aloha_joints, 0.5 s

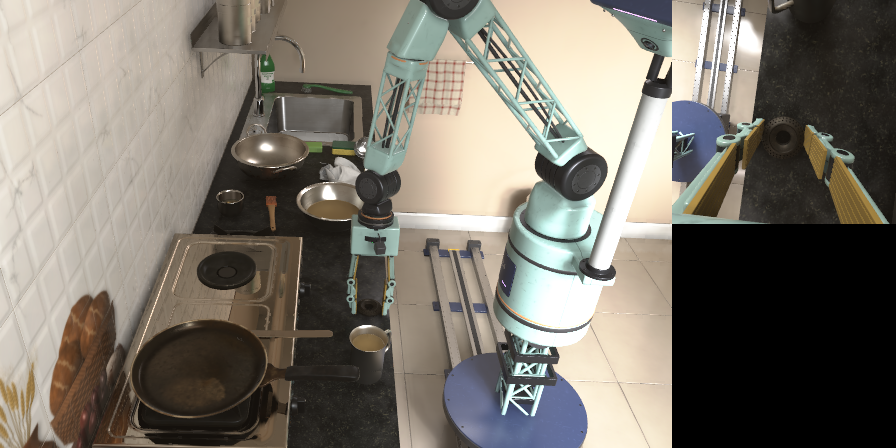R joints -18 39 133 56 10 53, 556 226 26, 0 15 -99, 100 0 0, 67. Torso joints 153. Base. Camera 661 1488 1083, 0 -84 -54, -100 -2 4
[-0.320, 0.676, 2.321, 0.984, 0.174, 0.917, 0.38, 0.153, 0.000, 0.000, 0.000]

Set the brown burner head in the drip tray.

[-0.314, 0.594, 2.290, 0.624, 0.250, 1.310, 0.32, 0.153, 0.000, 0.000, 0.000]
